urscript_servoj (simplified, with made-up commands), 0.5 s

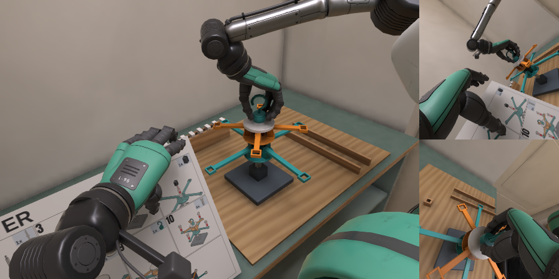R joints 137 -2 -123 69 125 -113 158, 492 -38 232, 0 1 -100, -26 -96 -1, 22, tips 15 27 124, 21 63 125, 4 65 126, -12 59 122, -27 62 109. L joints 1 45 42 135 105 -68 -38, 406 251 266, 54 -39 -74, -34 70 -62, 96, tips 15 12 123, 21 -106 124, 4 -106 125, -13 -107 122, -28 -104 102. Torso joints 210. Base. Camera 75 360 565, 70 -43 -57, -57 -82 -9
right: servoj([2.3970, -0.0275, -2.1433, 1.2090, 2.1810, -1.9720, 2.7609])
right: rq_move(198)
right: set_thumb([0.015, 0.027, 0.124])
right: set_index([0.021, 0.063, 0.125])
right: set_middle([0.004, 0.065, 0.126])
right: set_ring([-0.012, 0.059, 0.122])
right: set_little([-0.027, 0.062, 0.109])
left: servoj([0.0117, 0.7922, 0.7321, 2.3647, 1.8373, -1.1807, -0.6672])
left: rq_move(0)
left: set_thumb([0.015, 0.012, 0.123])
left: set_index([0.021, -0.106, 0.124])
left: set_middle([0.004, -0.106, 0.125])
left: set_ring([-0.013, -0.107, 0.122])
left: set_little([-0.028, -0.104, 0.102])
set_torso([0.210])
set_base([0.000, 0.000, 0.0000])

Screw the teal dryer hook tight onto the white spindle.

right: servoj([2.3842, -0.0377, -2.1475, 1.1752, 2.2047, -1.9946, 2.8022])
right: rq_move(237)
right: set_thumb([0.016, 0.034, 0.123])
right: set_index([0.021, 0.060, 0.124])
right: set_middle([0.004, 0.060, 0.124])
left: servoj([0.0116, 0.7910, 0.7324, 2.3648, 1.8382, -1.1810, -0.6679])
